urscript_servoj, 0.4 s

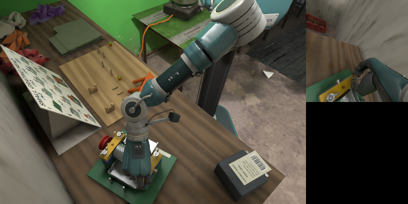R joints 106 5 129 83 113 50 75, 589 -461 923, 1 -6 -100, 100 -3 2, 22, tips 15 29 124, 24 66 125, 6 65 125, -10 40 62, -21 39 57. Torso joints 717. Base. Camera 838 -440 1556, -64 4 -77, 8 100 -2
servoj([1.8535, 0.0842, 2.2482, 1.4515, 1.9770, 0.8663, 1.3122])
rq_move(196)
set_thumb([0.015, 0.029, 0.124])
set_index([0.024, 0.066, 0.125])
set_middle([0.006, 0.065, 0.125])
set_ring([-0.010, 0.040, 0.062])
set_little([-0.021, 0.039, 0.057])
set_torso([0.717])
set_base([0.000, 0.000, 0.0000])

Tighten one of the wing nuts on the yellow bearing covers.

servoj([1.9101, 0.0626, 2.2128, 1.4743, 1.9159, 0.8884, 1.3637])
rq_move(197)
set_ring([-0.010, 0.040, 0.066])
set_little([-0.021, 0.039, 0.058])
set_base([0.000, 0.000, 0.0003])
